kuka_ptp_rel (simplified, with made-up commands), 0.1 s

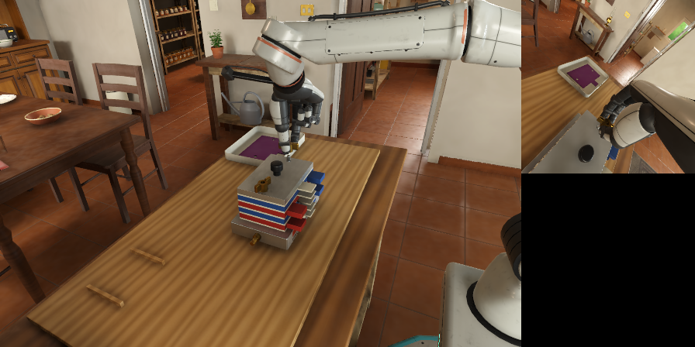R joints -8 8 87 -69 102 59, 599 -60 196, 0 0 -100, 18 -98 0, 12, tips 22 50 176, 33 82 178, 9 84 177, -14 60 80, -31 59 72. Torso joints 379. Base. Camera 302 627 566, 41 -75 -52, -89 -46 -5

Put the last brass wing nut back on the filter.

PTP_REL {A1 0.01, A2 0.01, A3 0.33, A4 0.15, A5 -0.38, A6 0.38}
GRIP(0.0)
